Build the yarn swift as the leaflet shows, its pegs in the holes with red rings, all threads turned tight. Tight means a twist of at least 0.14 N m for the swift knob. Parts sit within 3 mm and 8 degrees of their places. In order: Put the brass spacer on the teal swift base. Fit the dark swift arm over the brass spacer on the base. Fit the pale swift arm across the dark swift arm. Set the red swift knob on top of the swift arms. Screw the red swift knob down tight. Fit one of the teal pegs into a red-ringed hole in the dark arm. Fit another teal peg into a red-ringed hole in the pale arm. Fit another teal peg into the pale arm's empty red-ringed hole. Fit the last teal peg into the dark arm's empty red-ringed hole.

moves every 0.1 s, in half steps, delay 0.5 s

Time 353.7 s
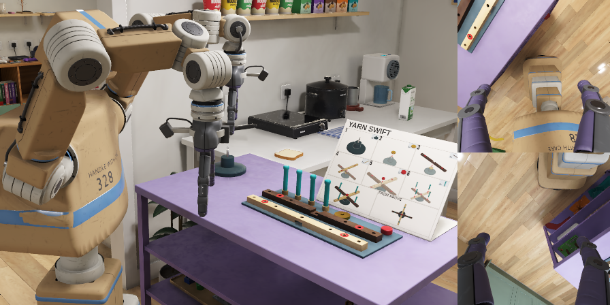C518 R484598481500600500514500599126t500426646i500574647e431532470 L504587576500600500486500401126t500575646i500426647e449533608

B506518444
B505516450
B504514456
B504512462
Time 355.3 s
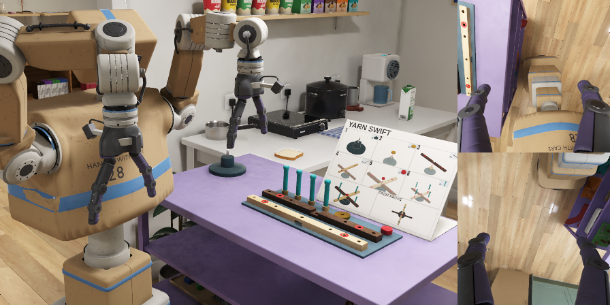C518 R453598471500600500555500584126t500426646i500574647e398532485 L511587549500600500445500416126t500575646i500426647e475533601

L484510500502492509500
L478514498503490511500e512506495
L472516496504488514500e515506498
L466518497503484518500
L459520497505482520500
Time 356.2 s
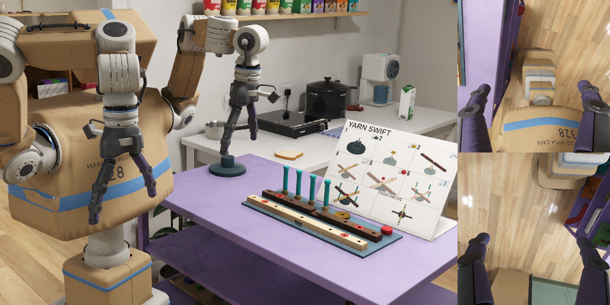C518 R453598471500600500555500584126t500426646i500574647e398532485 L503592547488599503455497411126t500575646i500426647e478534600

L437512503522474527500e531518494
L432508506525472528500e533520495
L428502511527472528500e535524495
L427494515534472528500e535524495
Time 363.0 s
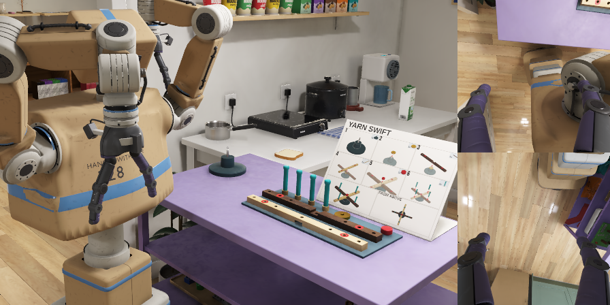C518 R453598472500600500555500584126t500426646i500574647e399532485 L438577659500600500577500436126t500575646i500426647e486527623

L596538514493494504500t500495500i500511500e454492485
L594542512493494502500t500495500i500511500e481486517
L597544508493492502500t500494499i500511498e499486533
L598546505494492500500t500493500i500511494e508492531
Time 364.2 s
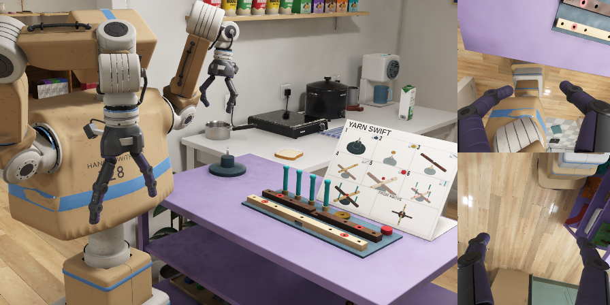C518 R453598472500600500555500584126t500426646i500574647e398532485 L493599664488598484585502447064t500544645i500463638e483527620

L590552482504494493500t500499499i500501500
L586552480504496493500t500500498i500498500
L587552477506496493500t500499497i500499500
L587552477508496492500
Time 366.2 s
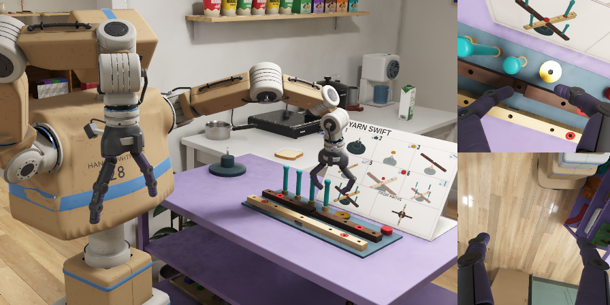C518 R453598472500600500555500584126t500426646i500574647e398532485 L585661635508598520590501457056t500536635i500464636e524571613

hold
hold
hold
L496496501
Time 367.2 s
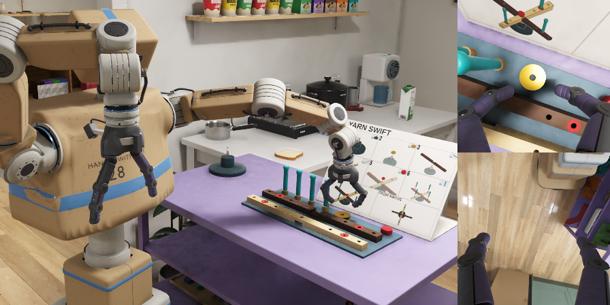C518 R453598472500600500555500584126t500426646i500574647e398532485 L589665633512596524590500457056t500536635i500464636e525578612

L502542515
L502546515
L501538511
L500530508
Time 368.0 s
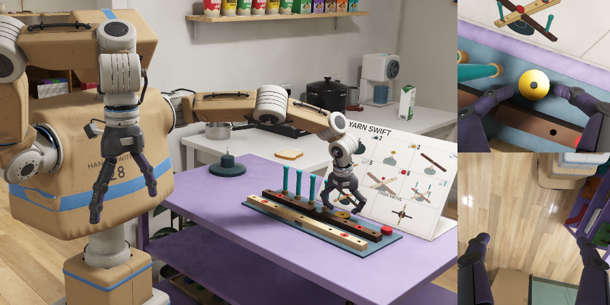C518 R453598472500600500555500584126t500426646i500574647e398532485 L589674636511596525590501457056t500536635i500464636e527584614

Lt500483494i500524490
Lt500484494i500522490
L493500504t500484494i500523487
L493488504t500482490i500523486
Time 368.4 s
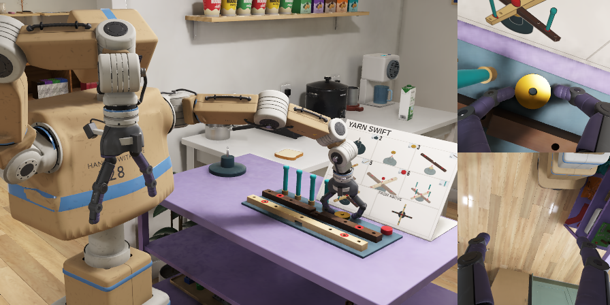C518 R453598472500600500555500584126t500426646i500574647e398532485 L590677637512596525590499457048t500533634i500469634e528587615

L495474503i500523487
L496464499t500482491
L496456499
L496450501
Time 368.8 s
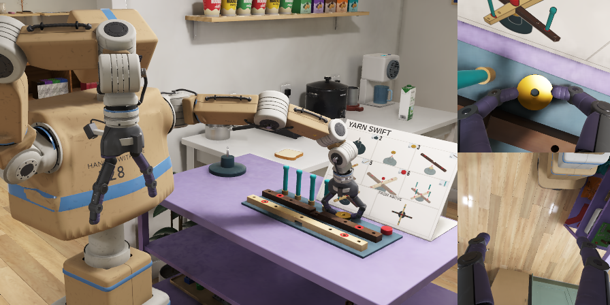C518 R453598472500600500555500584126t500426646i500574647e398532485 L590677637512596525590500457043t500532632i500472632e528587615

L496456499
L496478499
hold
hold
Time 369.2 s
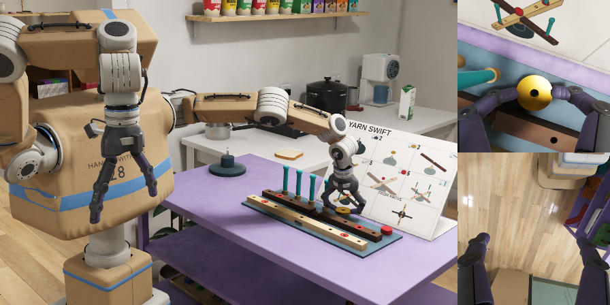C518 R453598472500600500555500584126t500426646i500574647e398532485 L590672637512596525590500457042t500530631i500472631e527583615

hold
hold
hold
L494496498
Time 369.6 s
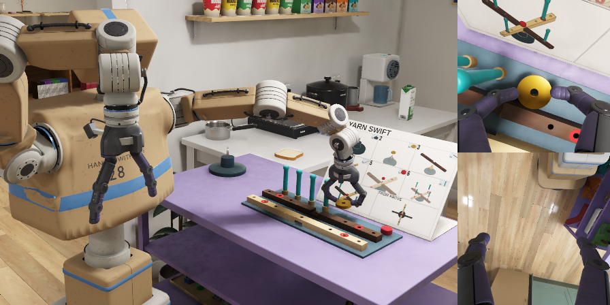C518 R453598472500600500555500584126t500426646i500574647e398532485 L590666637512596525590500457042t500530631i500472631e526580615

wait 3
L496470501500488500500
L491444502500476500500
L485426502500466500500
L478422504500464500500
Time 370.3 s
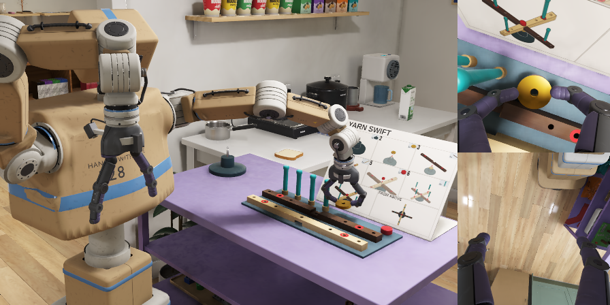C518 R453598472500600500555500584126t500426646i500574647e398532485 L590667637512596525590500457042t500530631i500472631e526580614

L467422507498462499500
L455426512498462499500
L441436517499464502500
L430444522499464502500
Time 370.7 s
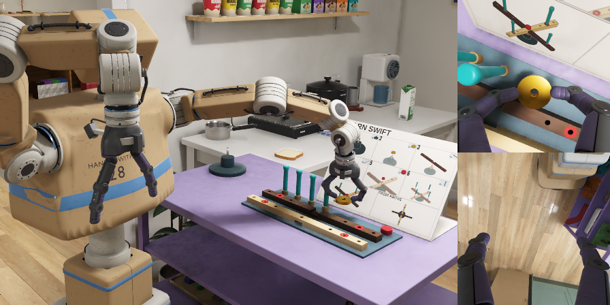C518 R453598472500600500555500584126t500426646i500574647e398532485 L589659637509596526595500467042t500530631i500472631e525574616

L419456531500464500500
L411466537500462500500e460448489
L407476545499462502500
L404484552499464502500
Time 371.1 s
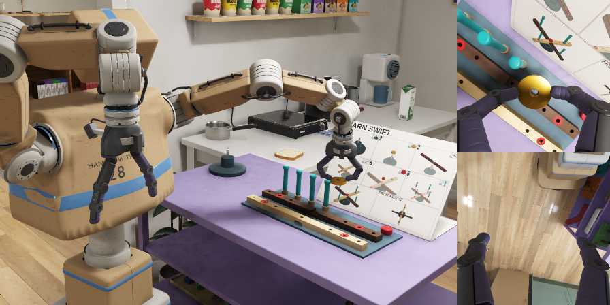C518 R453598472500600500555500584126t500426646i500574647e398532485 L582644639502596526600499495042t500530631i500472631e520561616

L403492558499466502500
L409498560499468502500
L411502567499470502500
L414504571499472502500
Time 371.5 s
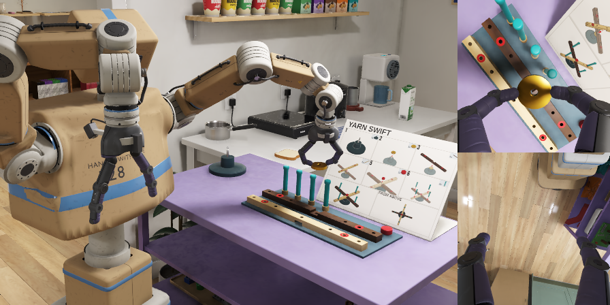C518 R453598472500600500555500584126t500426646i500574647e398532485 L565636646495597525598499522042t500530631i500472631e511549613

L418506573499474502500
L420508577499476502500e509494536
L426510579500480500500e514496546
L429510584500482500500e518498553
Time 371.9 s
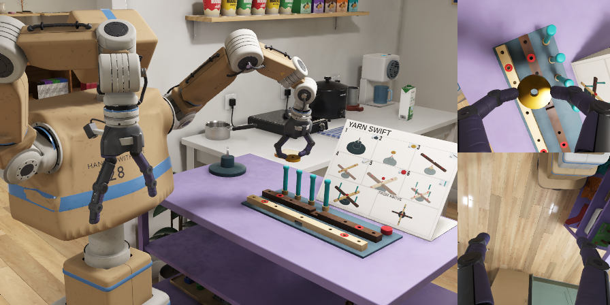C518 R453598472500600500555500584126t500426646i500574647e398532485 L542635660488597522588500548042t500530631i500472631e506544612

L432510587500482500500e520502562
L436510588499484502500e520506570
L440510589499488502500e516510575
L445508593500490500500e512510582
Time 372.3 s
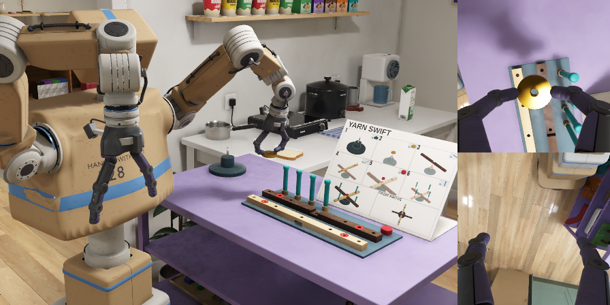C518 R453598472500600500555500584126t500426646i500574647e398532485 L528637674484597518579501561042t500530631i500472631e508543620

L448508596500492500500e507512587
L452508599502494501500e502516590
L458508600502496501500
L461506601501498498500
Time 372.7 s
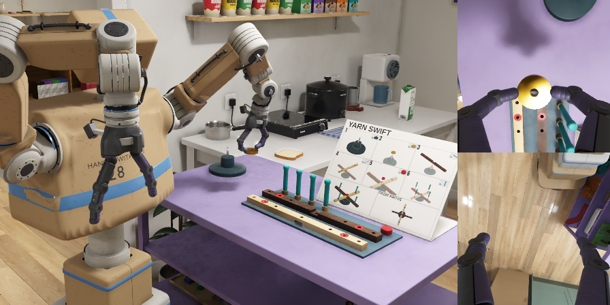C518 R453598472500600500555500584126t500426646i500574647e398532485 L514640692482597515571502570042t500530631i500472631e512543636

L467504603
L471504604501502498500
L479506596502504499500
L484508587502506499500
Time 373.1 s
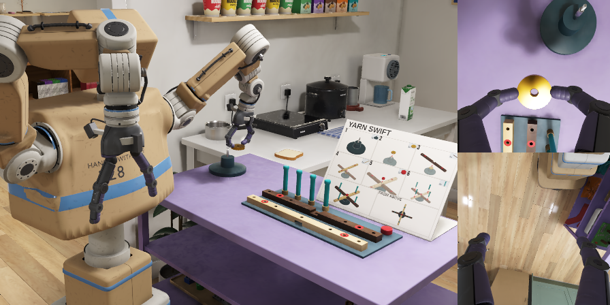C518 R453598472500600500555500584126t500426646i500574647e398532485 L504643713481597513567503574042t500530631i500472631e512546656

L491510564e486538552
L496512538501504498500e495532532
L500512516e500520516
L499510504
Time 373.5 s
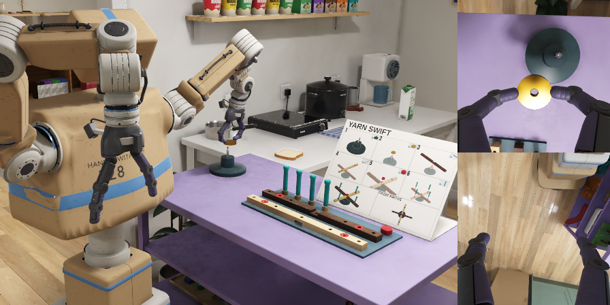C518 R453598472500600500555500584126t500426646i500574647e398532485 L497645735482598512567503574042t500530631i500472631e506552675

hold
hold
L498496499
hold
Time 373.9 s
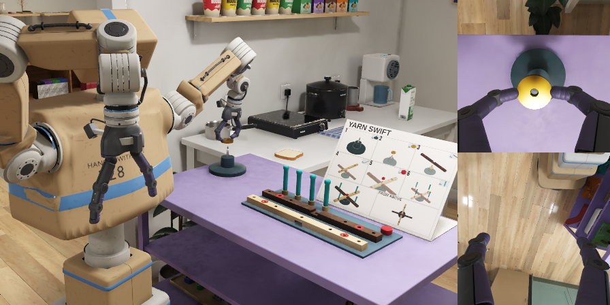C518 R453598472500600500555500584126t500426646i500574647e399532485 L496648747482598513569503572042t500530631i500472631e504559683

hold
hold
L498496499
hold
hold
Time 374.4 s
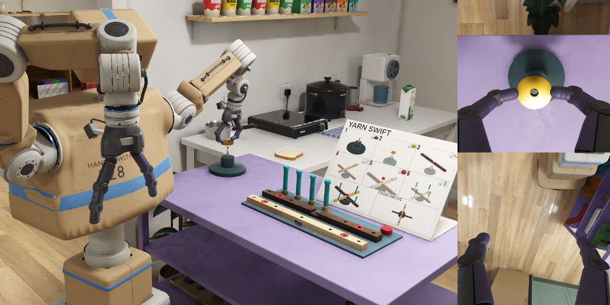C518 R453598472500600500555500584126t500426646i500574647e398532485 L496650747483598513569503572042t500530631i500472631e504559684

L500508500
L499520502
L498522501
L498518499
L498516499
L498518499
L498524499
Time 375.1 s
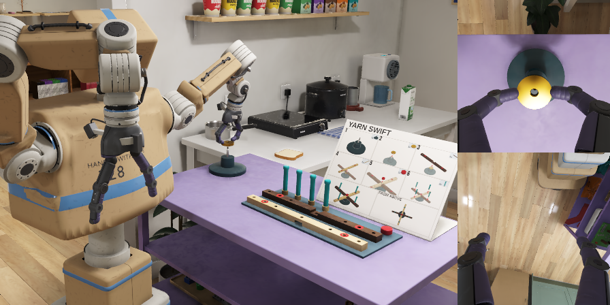C518 R453598472500600500555500584126t500426646i500574647e398532485 L496652747483598513569503572042t500530631i500472631e504561684

L498530499
L498526499
L498516499
L498506499
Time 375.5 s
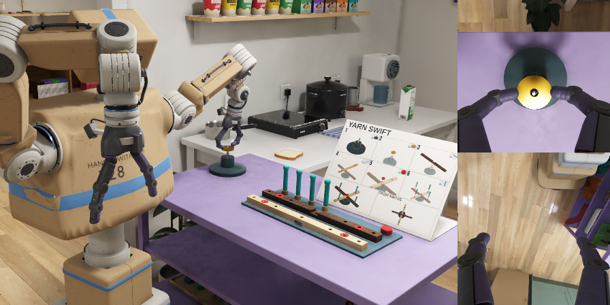C518 R453598472500600500555500584126t500426646i500574647e398532485 L496658747483598513569503572042t500530631i500472631e505563686

hold
hold
Lt500487494i500520491
Lt500492501i500515498
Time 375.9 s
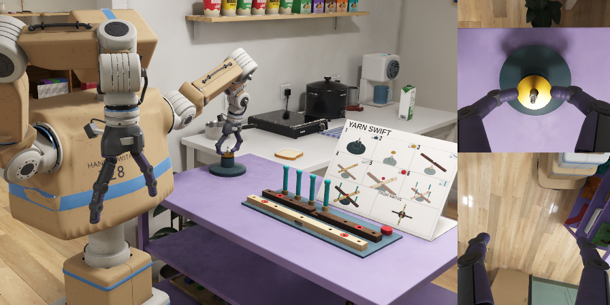C518 R453598472500600500555500584126t500426646i500574647e398532485 L497663747483598513569503572042t500530631i500472631e506567687

Lt500508513i500497513
Lt500529518i500470518
L496504501t500542512i500459513
Lt500530504
Lt500516498i500483499
Lt500508498i500489498
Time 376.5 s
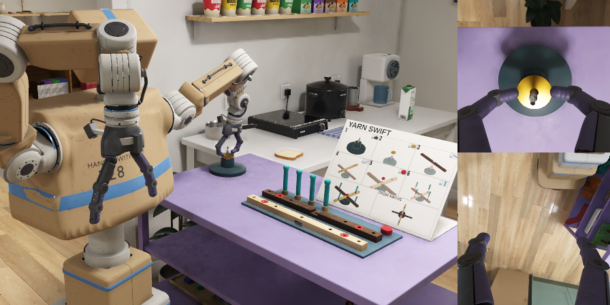C518 R453598472500600500555500584126t500426646i500574647e398532485 L497662747483598514569502572045t500533639i500471638e506567687

hold
hold
Lt500501500
L498494499t500494500i500506500
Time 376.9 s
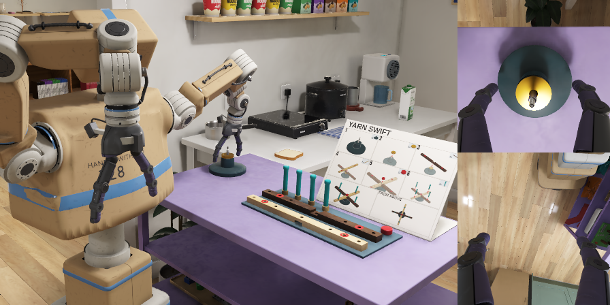C518 R453598472500600500555500584126t500426646i500574647e399532485 L496664747483598513569503572120t500569647i500433648e506567687

L502472494t500487500i500512500
L507446491t500488500i500512500
L510436486500498500500t500490500i500511500
L511440476500496500500t500493500i500511500
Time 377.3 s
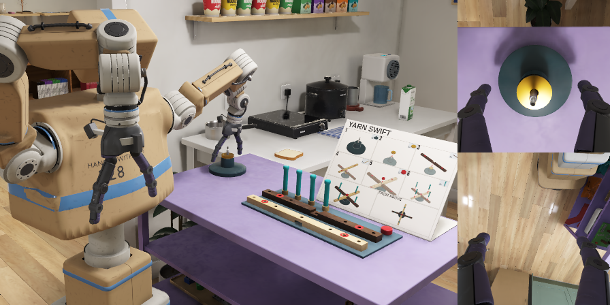C518 R453598472500600500555500584126t500426646i500574647e398532485 L496663747483598513569503572126t500575646i500426647e506567687

L515450452498494499500t500495500i500511500
L520462429497492497500t500495500i500511500
L525476411497492497500t500494500i500511500
L529482402497492497500t500493500i500511500
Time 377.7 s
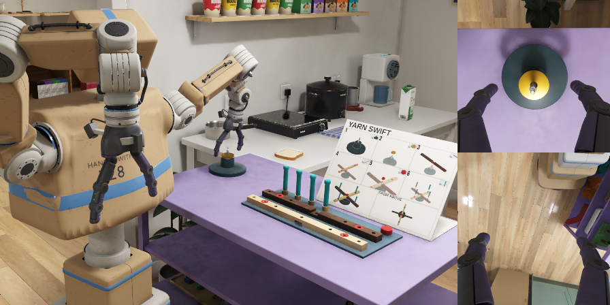C518 R453598472500600500555500584126t500426646i500574647e398532485 L498655746483598513569502572105t500561646i500440647e506562683

L532488399497492497500t500492500i500512500
L534492401497494497500t500492500i500512500e510472426
L538492402497494497500t500492500i500511500e504474426
L539492403497494497500t500492500i500505500e501478428
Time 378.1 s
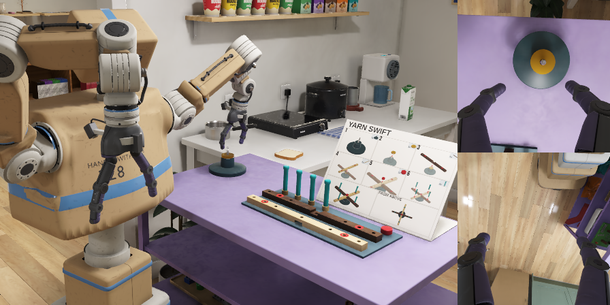C518 R453598472500600500555500584126t500426646i500574647e399532485 L504647729484598512565502576082t500553646i500454647e510553671

L543492404497496497500t500492500i500504500
L547492405497498497500t500488500
L549492406497498497500t500495499i500511498
L550490408497498497500t500496500i500501500
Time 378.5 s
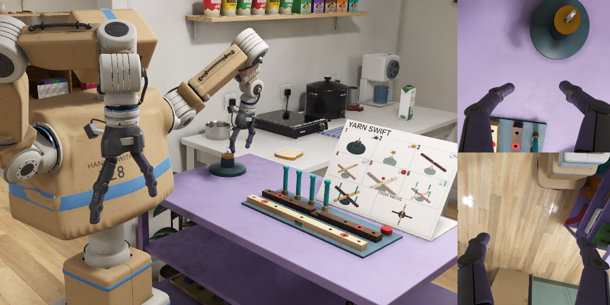C518 R453598472500600500555500584126t500426646i500574647e398532485 L512645708486598510561501579059t500543646i500468647e512547654

L551490413497500497500t500494499i500508498
L556490412497502497500t500497500i500496500
L558490412497502497500
L559490415497502497500i500495501e490496468
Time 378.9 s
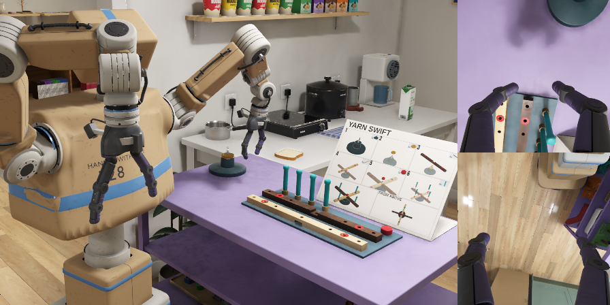C518 R453598472500600500555500584126t500426646i500574647e398532485 L521644690487599508560501580045t500533646i500471647e512544639

L562490420497504495500e492498477
L566492421497506495500e500504479
L567494423499506498500e506510485
L569496424499506498500
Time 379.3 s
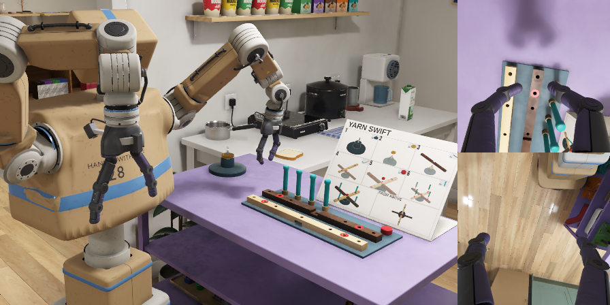C518 R453598472500600500555500584126t500426646i500574647e398532485 L535643669489599507561501580041t500529646i500472646e510543627

L573500425497508497500
L574506429497508497500
L572516437497508495500
L570530443497510495500e545562496
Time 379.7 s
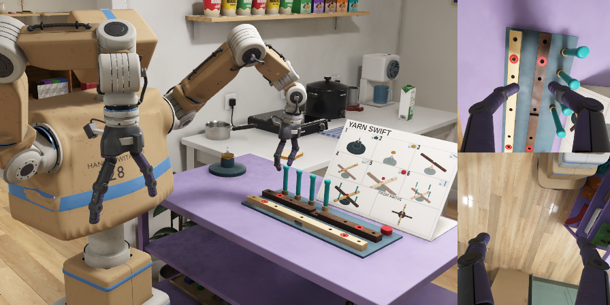C518 R453598472500600500555500584126t500426646i500574647e398532485 L548642654491599507563501577043t500530646i500471647e510543622

L557546458497510497500e546574492
L540560474499510498500e541574495
L522562487499510498500e529562493
L505552497499508498500
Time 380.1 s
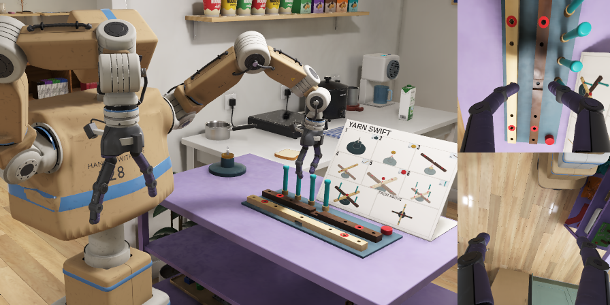C518 R453598472500600500555500584126t500426646i500574647e398532485 L564644638492599506568500574043t500530646i500471647e515550622

L498526501
L498506501
hold
hold
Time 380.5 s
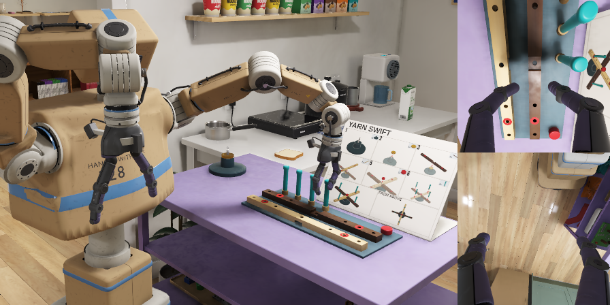C518 R453598472500600500555500584126t500426646i500574647e398532485 L574657631494600506573500568043t500530646i500471647e523564620

L495522503e507524491
L493546504501500498500e510538486
L493550502e511540491
L493544502
L493534502
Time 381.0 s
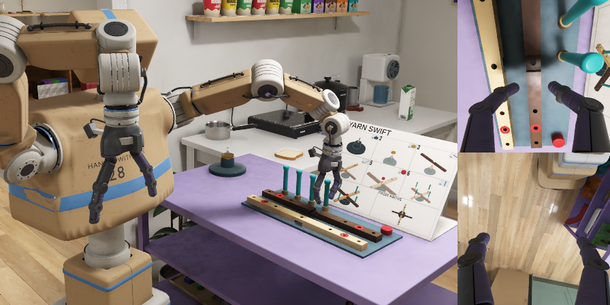C518 R453598472500600500555500584126t500426646i500574647e398532485 L574659632495600506574500567043t500530646i500471647e524566620

L495522503
L496510501
hold
hold
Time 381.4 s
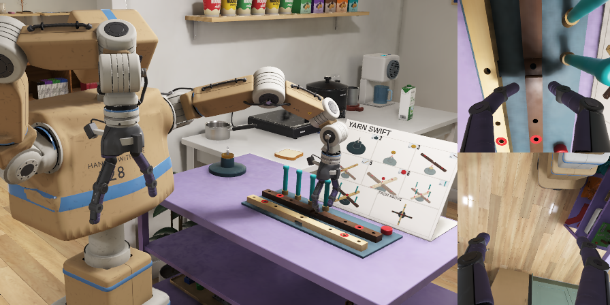C518 R453598472500600500555500584126t500426646i500574647e398532485 L574669632495600506574499567043t500530646i500471647e526574618

Lt500495500i500506500
Lt500498500i500503500
Lt500490498i500515496
Lt500496500i500505500
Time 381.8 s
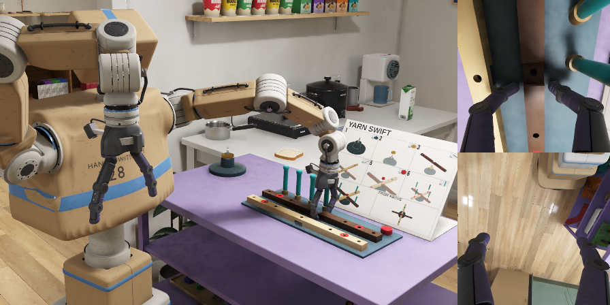C518 R453598472500600500555500584126t500426646i500574647e398532485 L573673632495600506574499567043t500530646i500471647e526576617

Lt500496501i500504501
Lt500497499i500505499
Lt500487495i500520492
Lt500479490i500531484
